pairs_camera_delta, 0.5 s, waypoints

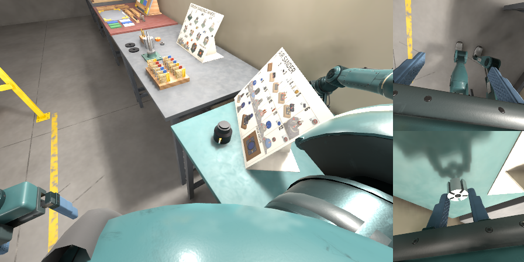R 477 -138 756, -8 23 97, -99 13 -11, 33. L -318 197 325, 0 67 74, 87 -37 34, 110. Base. Head -30 48. Camera 527, 0 -67 -74

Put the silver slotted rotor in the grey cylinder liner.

R: position x=+1 y=-15 z=-16 rotation rx=+0.0 ry=+0.0 rz=+0.0 grip=-33 | base forward=+0 left=+0 turn_left=+0.0
